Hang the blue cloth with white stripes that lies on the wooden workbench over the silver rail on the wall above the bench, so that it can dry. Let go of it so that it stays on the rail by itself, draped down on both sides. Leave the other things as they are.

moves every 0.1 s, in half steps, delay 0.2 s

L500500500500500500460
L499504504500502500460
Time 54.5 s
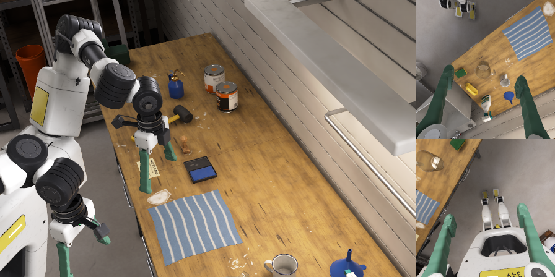C538 R416740442500600500456500410124e355661395 L453740515500600500544500590124e404662572

L498512509500504500460
L496530523499506502500
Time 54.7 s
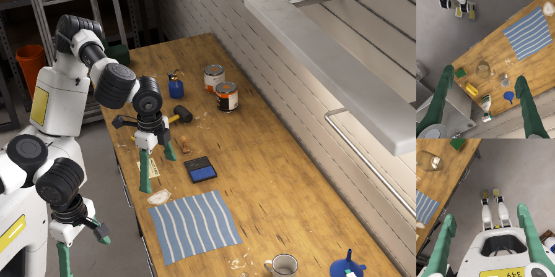C538 R416740442500600500456500410124e355661395 L453740515500600500545500589124e404662573

L495550543497512500460
L492568559496518502460
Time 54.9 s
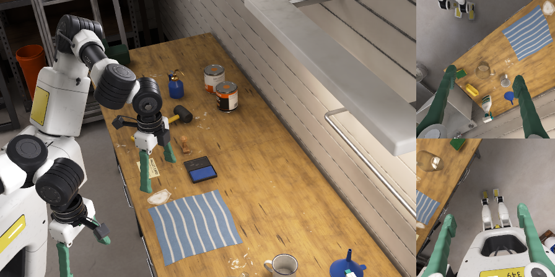C538 R416740442500600500456500410124e355661395 L452743517500600500547500588102e404664576

L491580569496520502472
L491586572497520500500e497552571
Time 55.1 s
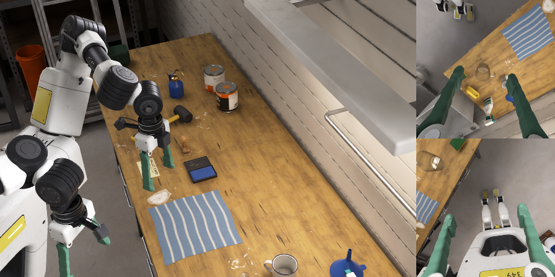C538 R416740442500600500456500410124e355661395 L452748521500600499551501586081e405666579

L491588569498522499500e489546562
L494588566500522500500e484536549
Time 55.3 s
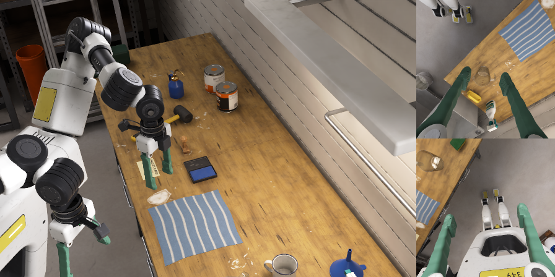C538 R416740442500600500456500410124e355661395 L451759531499600497558504581060e405675592

L495588564500520500500e488538542
L498588567501520498500e496548544
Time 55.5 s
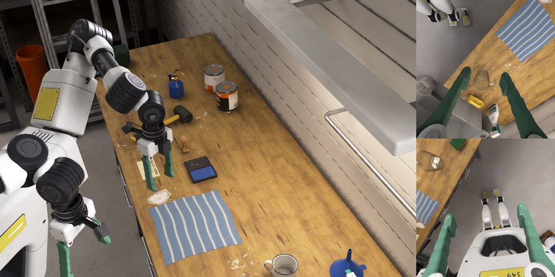C538 R416740442500600500456500410124e355661395 L450769538498600496565504576060e404680598

L499590565501520498500e502552544
L499592565504518498500e498534530
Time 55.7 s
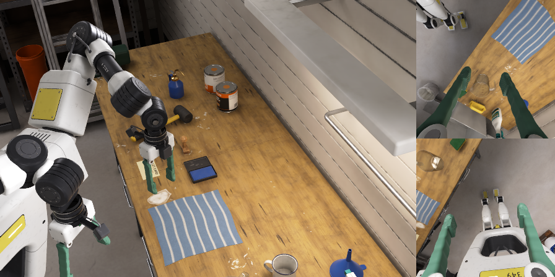C538 R416740442500600500456500410124e355661395 L449776543498600496569504572060e403682600

L501592564504518498500e498532524
L499592562505518497500e501544530
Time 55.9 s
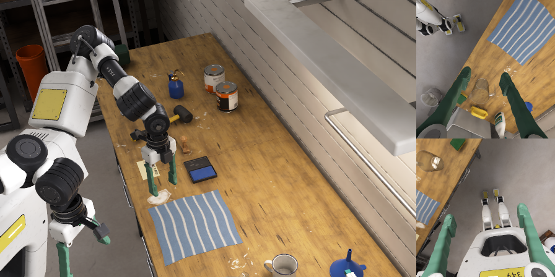C538 R416740442500600500456500410124e355661395 L449789552498600497575504566060e403690606

L499594560504518495500e502550531
L499594560503516497500
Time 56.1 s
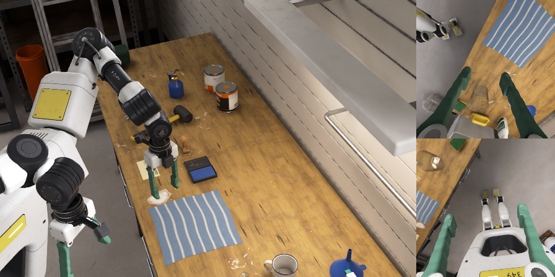C538 R416740442500600500456500410124e355661395 L449799558498600498580503560060e403694610

L498594561504516498500
L493596560504516498500
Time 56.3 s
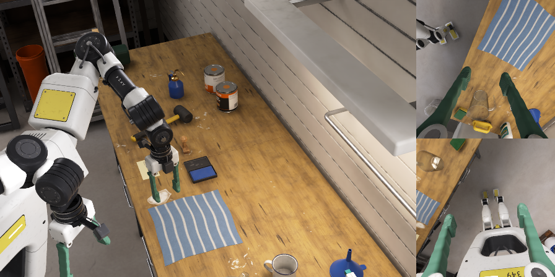C538 R416740442500600500456500410124e355661395 L449809564499600498583502555060e403700613

L493594557503516497500
L490594555503516497500
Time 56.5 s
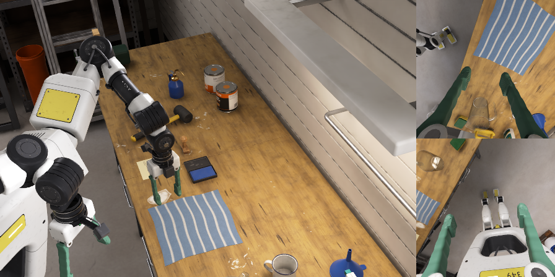C538 R416740442500600500456500410124e355661395 L448819571499600499587501550060e404704615

L487594555504516498500
L484596555501516498500
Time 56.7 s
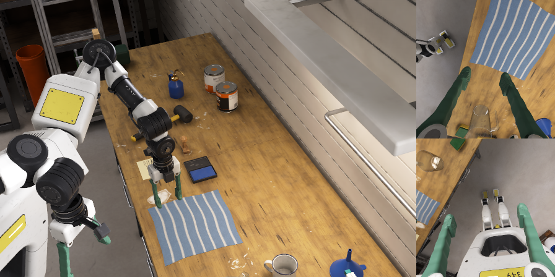C538 R416740442500600500456500410124e355661395 L447827575499600500589501546060e404706616

L484596555500516500500
L484590552500514500500
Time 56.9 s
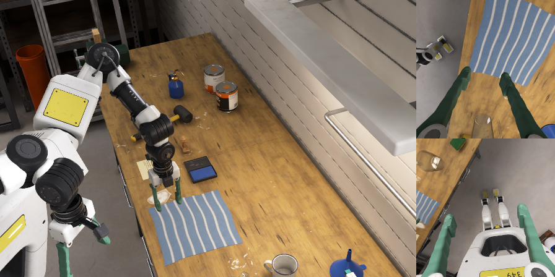C538 R416740442500600500456500410124e355661395 L446837581500600501592500540060e405709617

L484580547501512498500
L487560536500510497500
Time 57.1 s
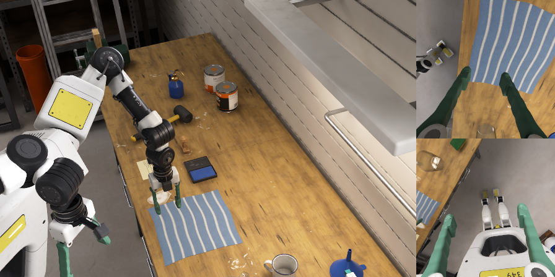C538 R416740442500600500456500410124e355661395 L444850588499600500594501534060e407715618

L492536522
L497516510500502500500
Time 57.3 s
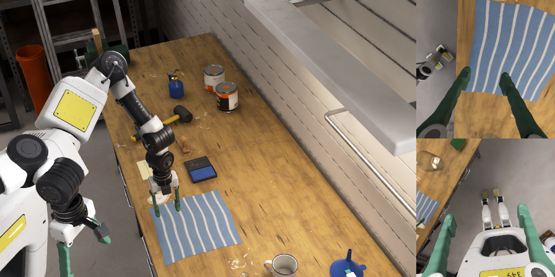C538 R416740442500600500456500410124e355661395 L442857592500600500595500530060e408718619

L499506502
hold
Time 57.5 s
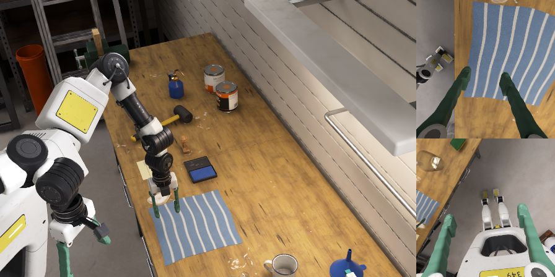C538 R416740442500600500456500410124e355661395 L442859593500600500596500529060e408718619

hold
hold
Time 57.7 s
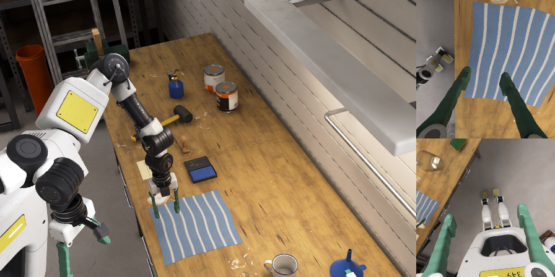C538 R416740442500600500456500410124e355661395 L442859593500600500596500529060e409719619

L500508500
L500520497
L500542497500502500500
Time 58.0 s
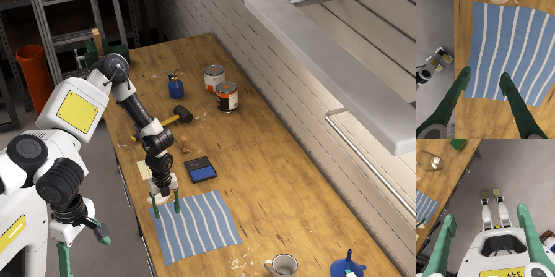C538 R416740442500600500456500410124e355661395 L442859593500600500596500529060e409719619

L503564497
L503576497501502498500
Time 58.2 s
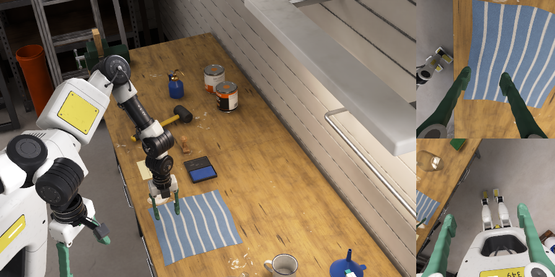C538 R416740442500600500456500410124e355661395 L442864593500600500596500529060e410723619

L501576496
L498562499
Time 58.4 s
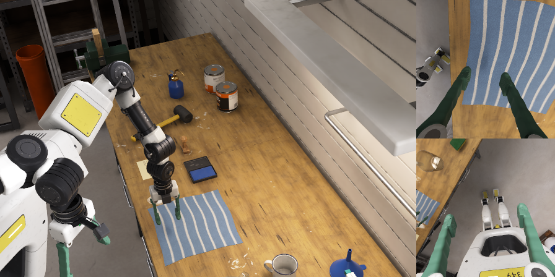C538 R416740442500600500456500410124e355661395 L442872593500600500596500528060e413730619

L500546500
L500532500
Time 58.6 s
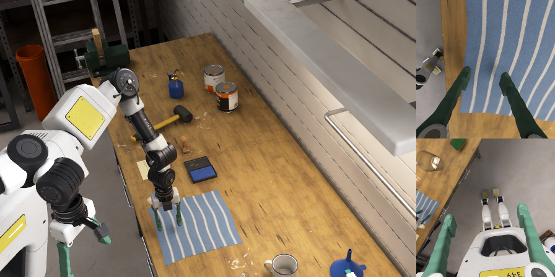C538 R416740442500600500456500410124e355661395 L442878592500600500596500528060e414734619

L500524500
L501514498
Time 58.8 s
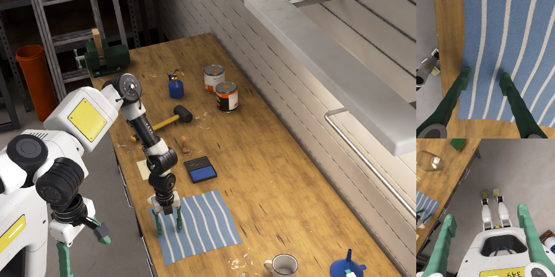C538 R416740442500600500456500410124e355661395 L442883593500600500596500528060e416740619

L501510498
hold
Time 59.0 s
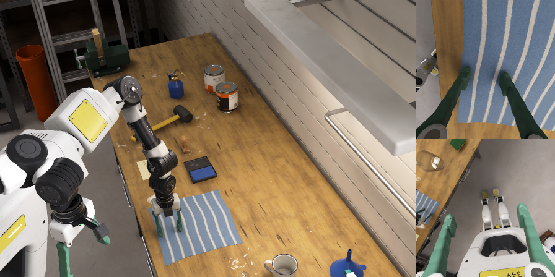C538 R416740442500600500456500410124e355661395 L442884592500600500596500528060e416741619

hold
L501510498500500500490
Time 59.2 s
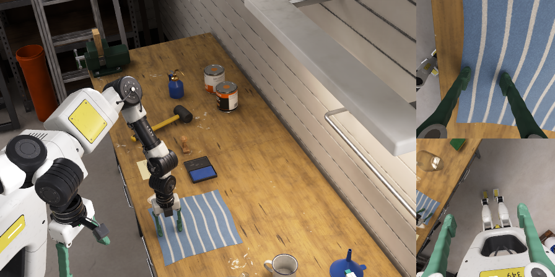C538 R416740442500600500456500410124e355661395 L442884592500600500596500528060e416741619

L501510498500500500490
L501510498500500497490
hold
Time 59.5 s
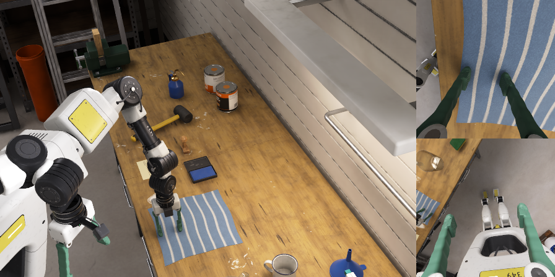C538 R416740442500600500456500410124e355661395 L442884592499600500596500528060e416741619

L502510501500500500490
L504510501500500500490
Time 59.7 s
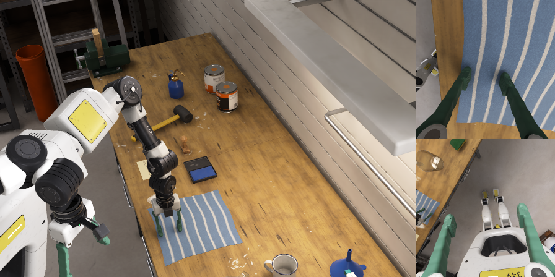C538 R416740442500600500456500410124e355661395 L442884592500600500596500528054e416741619

L503510500501500498490
L500508500501500498490
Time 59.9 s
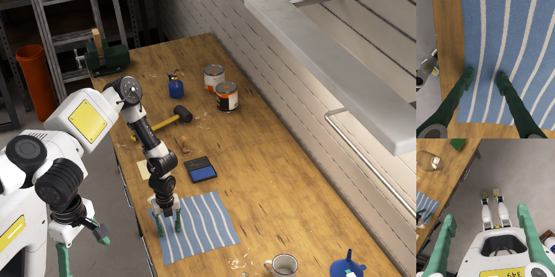C538 R416740442500600500456500410124e355661395 L442884592500600500596500528045e416741619

L502508501500500500490
L502508501498500499490
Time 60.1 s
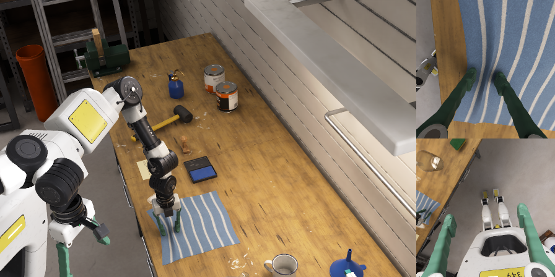C538 R416740442500600500456500410124e355661395 L442884592500600501596500528032e416741619

L502508501500500497490
L502506501501500498490
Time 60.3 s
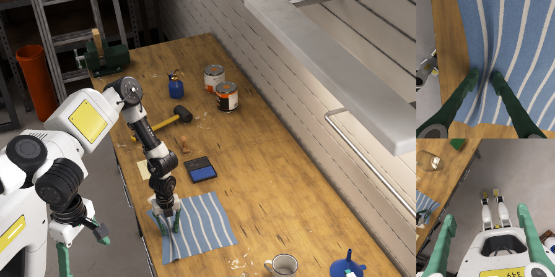C538 R416740442500600500456500410124e355661395 L442884592500600500596500527025e416741619

L503506500500500500492
L503504500500500500494
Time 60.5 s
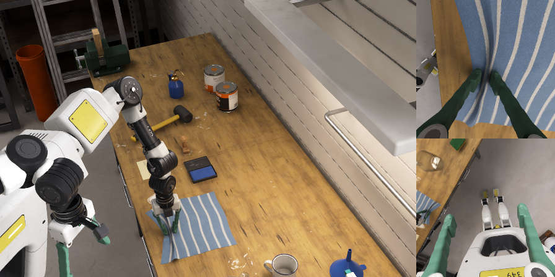C538 R416740442500600500456500410124e355661395 L442885592500600500596500527015e416741619

hold
hold
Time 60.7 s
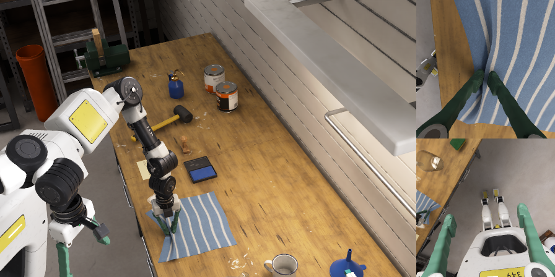C538 R416740442500600500456500410124e355661395 L442885592500600500596500527006e416741619

hold
hold
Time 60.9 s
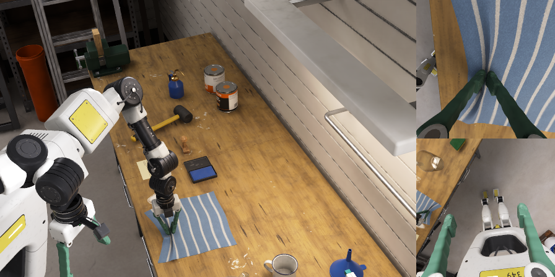C538 R416740442500600500456500410124e355661395 L442885592500600500596500527002e416741619

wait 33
L500500500
L500492500
L502478501
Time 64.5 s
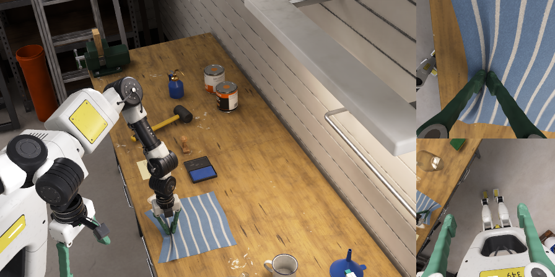C538 R416740442500600500456500410124e355661395 L442885592500600500596500527002e416741619

L504462501500500497500
L509442502501500496500
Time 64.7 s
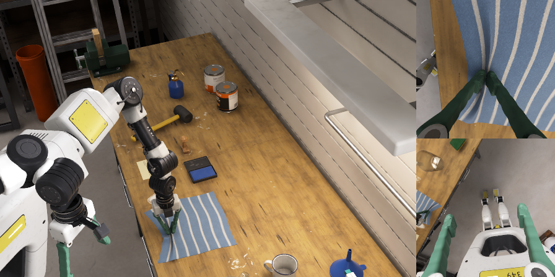C538 R416740442500600500456500410124e355661395 L442884592500600500596500527002e416741619

L516426503502500494500
L522414505502500491500
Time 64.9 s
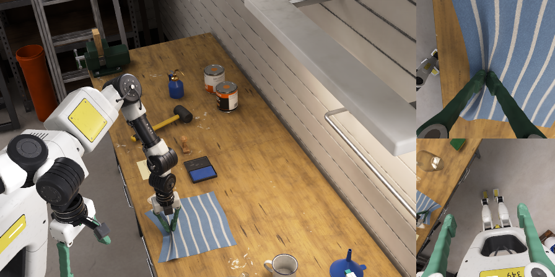C538 R416740442500600500456500410124e355661395 L442881593501600500596499527002e415737619

L526408507502500491500
L530402505502500489500
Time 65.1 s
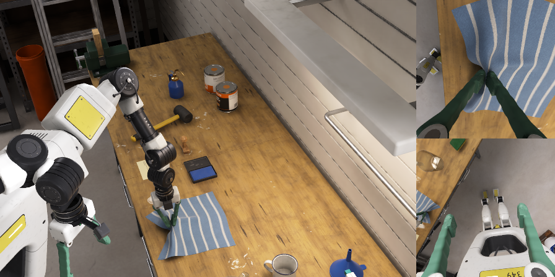C538 R416740442500600500456500410124e355661395 L444871593504600502596496527002e412726619

L534400503505498485500e459426496
L538400499506498481500
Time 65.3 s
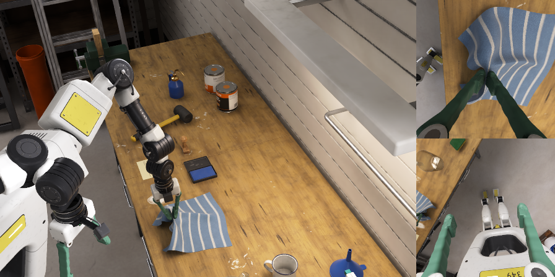C538 R416740442500600500456500410124e355661395 L447860594508600503596492527002e409718618

L542398494505500478500
L543398492505500475500
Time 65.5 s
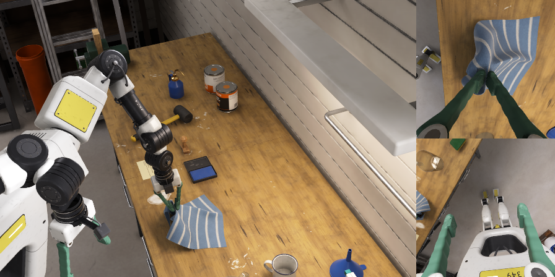C538 R416740442500600500456500410124e355661395 L450852594512599504595487528002e406714618

L546396492507500474500
L548396491508500475500
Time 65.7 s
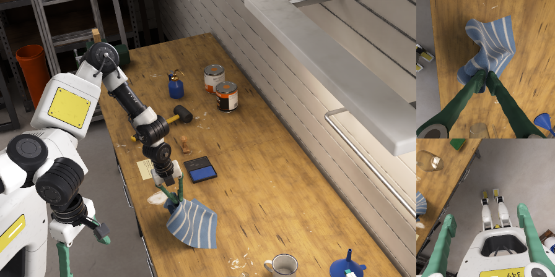C538 R416740442500600500456500410124e355661395 L456838593522597507593477527002e399703616

L548396491508500475500
L543406492507498477500
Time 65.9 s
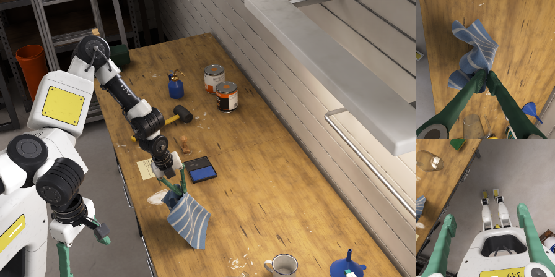C538 R416740442500600500456500410124e355661395 L459830593529595509591469527002e396700616

L536418492504498480500
L525444495502500486500
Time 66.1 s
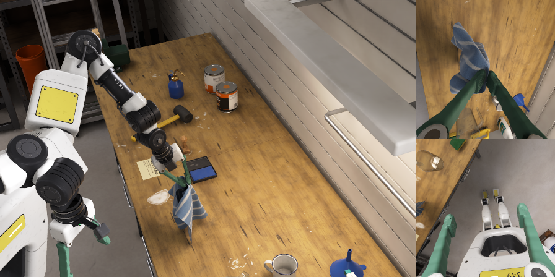C538 R416740442500600500456500410124e355661395 L466816592540591513587458526002e390692613

L515468497502500491500
L508486499
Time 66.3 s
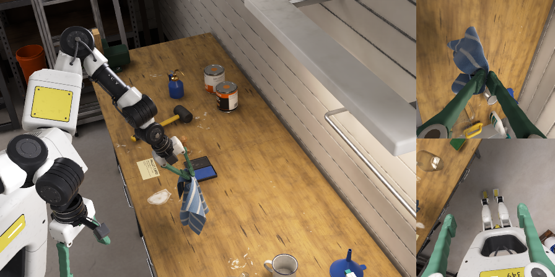C538 R416740442500600500456500410124e355661395 L468810591544588514585453526002e388690612

hold
hold
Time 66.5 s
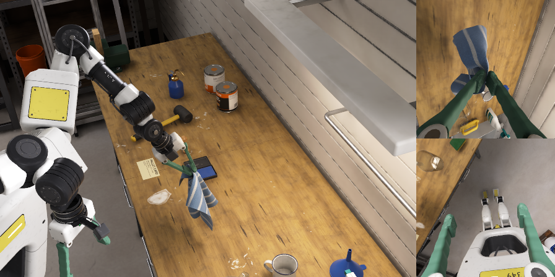C538 R416740442500600500456500410124e355661395 L470806591547587515583450525002e386689611

hold
hold
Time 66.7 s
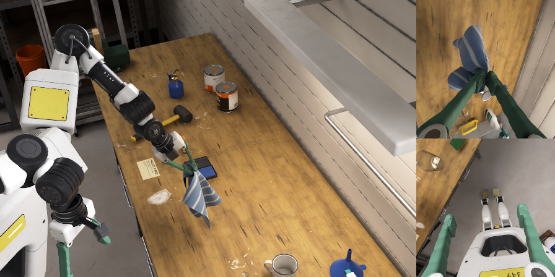C538 R416740442500600500456500410124e355661395 L470805591548587515583450525002e386689611

hold
hold
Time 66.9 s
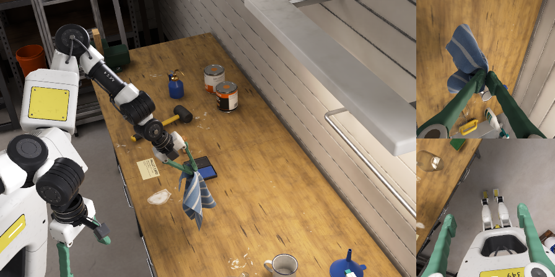C538 R416740442500600500456500410124e355661395 L471805591548587515583450525002e386689611

hold
hold
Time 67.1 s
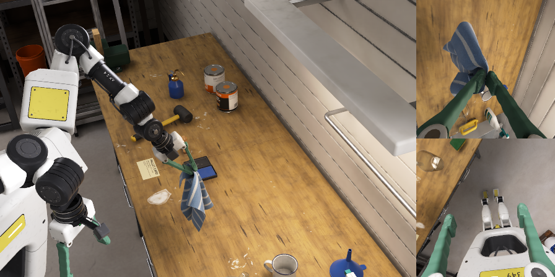C538 R416740442500600500456500410124e355661395 L470805591548587515583450525002e386689611

hold
hold
